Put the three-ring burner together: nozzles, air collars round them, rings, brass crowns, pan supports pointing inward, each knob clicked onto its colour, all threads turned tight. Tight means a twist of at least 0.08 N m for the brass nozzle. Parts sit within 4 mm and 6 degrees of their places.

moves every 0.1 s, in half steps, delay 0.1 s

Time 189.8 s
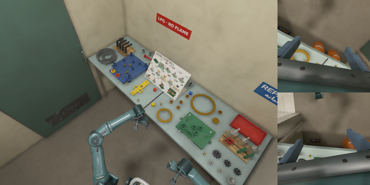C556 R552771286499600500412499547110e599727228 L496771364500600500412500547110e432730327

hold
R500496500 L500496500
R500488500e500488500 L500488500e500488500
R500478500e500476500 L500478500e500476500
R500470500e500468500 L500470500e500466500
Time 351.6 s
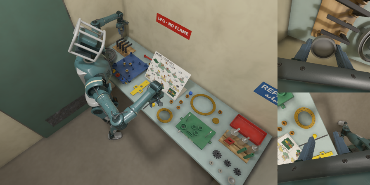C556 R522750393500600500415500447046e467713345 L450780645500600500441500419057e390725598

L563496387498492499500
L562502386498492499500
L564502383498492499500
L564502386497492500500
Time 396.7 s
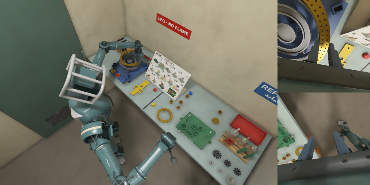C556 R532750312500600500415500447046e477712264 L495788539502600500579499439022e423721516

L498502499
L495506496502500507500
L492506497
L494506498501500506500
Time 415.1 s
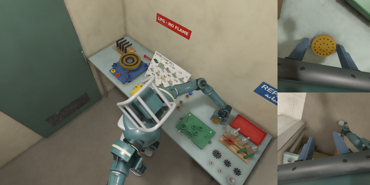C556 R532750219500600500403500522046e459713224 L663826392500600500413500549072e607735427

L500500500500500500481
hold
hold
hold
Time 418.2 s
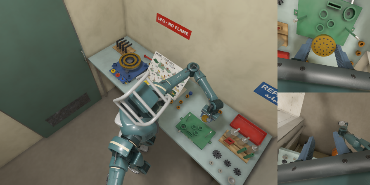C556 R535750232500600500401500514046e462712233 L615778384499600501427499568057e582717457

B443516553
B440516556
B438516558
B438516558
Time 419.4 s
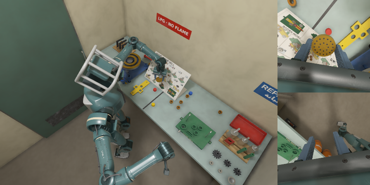C556 R527750302500600500404500472046e462712270 L537777474500600500405500531057e481717525

B500505508
B500510518
B499517531
B498522542
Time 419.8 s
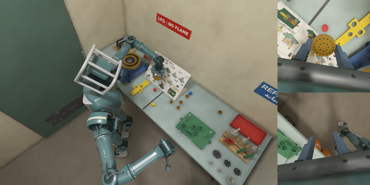C556 R531750308500600500405500467046e469712277 L534777481499600501404499527057e475717531

B497527550
B496531557
B496533561
B496533564
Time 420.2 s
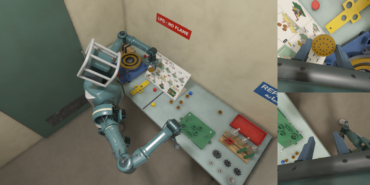C556 R544750339500600500412500453046e488712298 L518777510499600500401499511057e450717550

B496533564
B496532560
B497529554
B497525548
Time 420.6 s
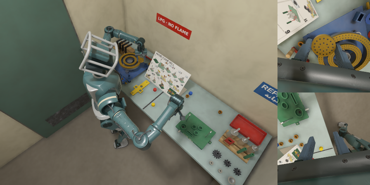C556 R552750377500600500423500437046e505712326 L494778540500600500400500492057e420717566

B498521540
B499515530
B499509518
hold
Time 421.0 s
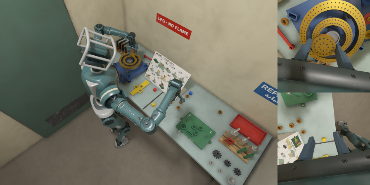C556 R553750400500600499430500428046e511712341 L477778555500600500402500481057e404717572

hold
hold
hold
hold
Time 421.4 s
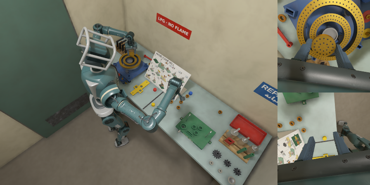C556 R553750400500600500430500428046e511712340 L477777555499600500402499481057e404717572

hold
hold
L496528502
L489556504500498500500
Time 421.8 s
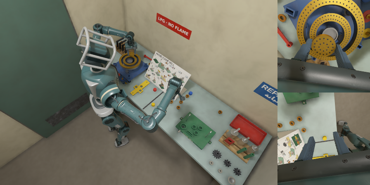C556 R553750400500600500430500428046e511712340 L477778555500600500402500481057e404718572

L488564506
L490554503500498500500
L494532501
L497510500
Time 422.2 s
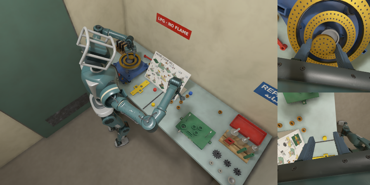C556 R553750400500600500430500428046e511712340 L475791556499600500402499479057e403721572

hold
hold
hold
L497502498
L494504495
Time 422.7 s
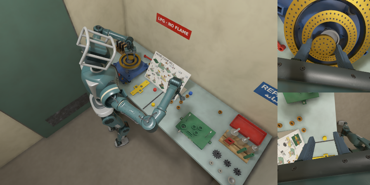C556 R553750400500600500430500428046e511712340 L474792556499600500402499479057e403721572

L492506494
L494506495
L494506495
L492506494497500500500
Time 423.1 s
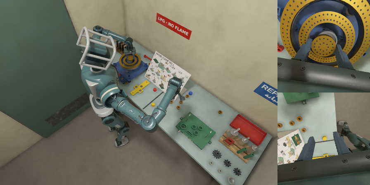C556 R553750400500600500430500428046e511712340 L473793555499600500402499479057e402722572

L492506494
L495508496
L498510499
L498510499
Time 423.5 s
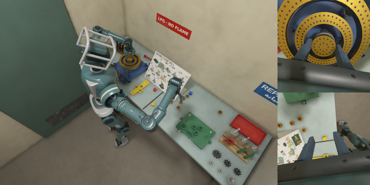C556 R553750400500600500430500428046e511712340 L472795554499600499402499479057e401723572

L498510499
L500510500
L500510500
L500506500
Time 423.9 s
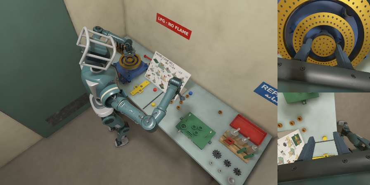C556 R553750400500600500430500428046e511712340 L472797554499600499402499479057e401723572

hold
hold
L498502499500500500510
L498502499500500500509
hold
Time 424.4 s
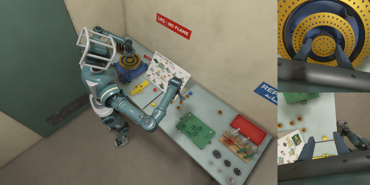C556 R553750400500600500430500428046e511712340 L471798553499600499402499479066e401723572

hold
L500484503500496500500
L500448510500488500500
L495434526502470501500
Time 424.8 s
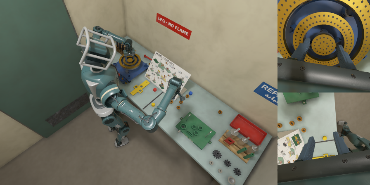C556 R553750400500600500430500428046e511712340 L471793555499600499403499475066e400722572

L488454552502444501500e477486497
L485480569502424501500e477492497
L483498572502418501500
L483506572503418502500
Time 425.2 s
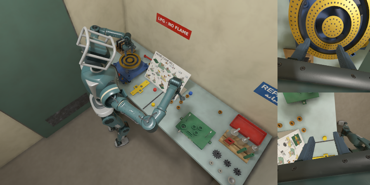C556 R553750400500600500430500428046e511712340 L468787568499600500429499430066e395721572

L484506573503418502500
L483508572503418502500
L483508572502418504500
L484508571500420503500
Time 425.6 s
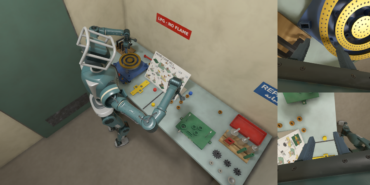C556 R553750400500600500430500428046e511712340 L465788584496600499484499401066e394722572

L484508571500420503500e510494500
L484508568500422503500
L486506565500424503500
L488508556500432503500
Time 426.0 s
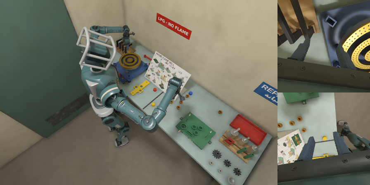C556 R553750400500600500430500428046e511713340 L462790599495600496544498410066e396722572

L489506547502446501500
L491504531502464501500
L496500515500484500500
L500500503500496500500
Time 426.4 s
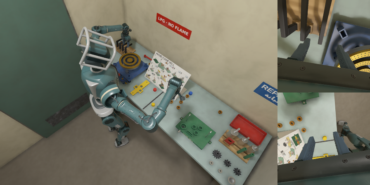C556 R553750400500600500430500428046e511713340 L460791606496600494568499427066e398722572

hold
hold
hold
L500500500500502500464
hold
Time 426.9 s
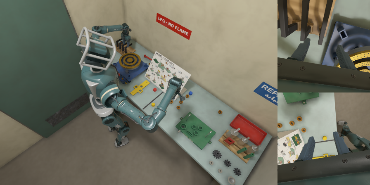C556 R553750400500600500430500428046e511713341 L460791606495600494568499427066e399723572

hold
hold
hold
hold
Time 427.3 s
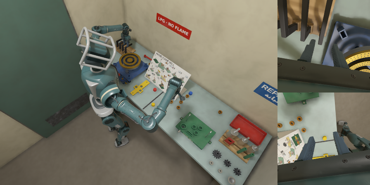C556 R553750400500600500430500428046e511713341 L460791606495600494568499427033e399723572

hold
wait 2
L498506506
L495516514500502500500
L496524509
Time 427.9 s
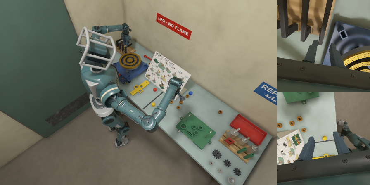C556 R553750400500600500430500428046e511713341 L460792607495600494568499426030e399723572

L498526503
L500528500
L500530500
L500528500
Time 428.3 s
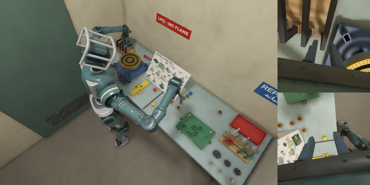C556 R553750400500600500430500428046e511713340 L460798608495600494567499426030e400725572

L500524500
L500514500
hold
hold
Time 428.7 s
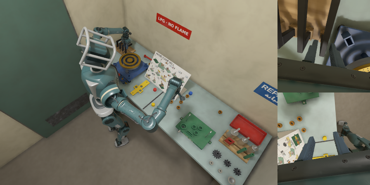C556 R553750400500600500430500428046e511713341 L459802608495600494567499426030e401726572

hold
hold
L500500500500500500470
hold
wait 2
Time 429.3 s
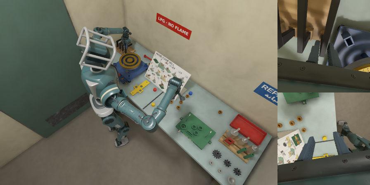C556 R553750400500600500430500428046e511713341 L459802608495600494567499426012e401726572

hold
hold
L502486501
L502458501
L504424501
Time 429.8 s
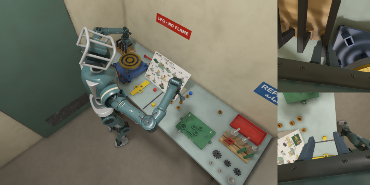C556 R553750400500600500430500428046e511713341 L459800608495600494567499426012e400725572

L503394500
L503384490500498500500e487466498
L503388470500492500500e478470496
L508408440501486498500e471478495
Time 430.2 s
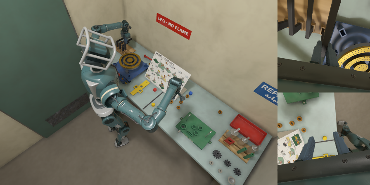C556 R553750400500600500430500428046e511712340 L460778607495600494568499427012e397719572

L512444408501478498500
L514474385501472498500
L516490379501472498500
L516496377501472498500
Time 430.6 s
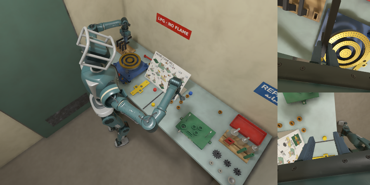C556 R553750400500600500430500428046e511712340 L462767586497600496580500440012e390718571

L517498375501470498500
L516500377501470498500
L515498375501472498500e522482501
L515498375501472498500
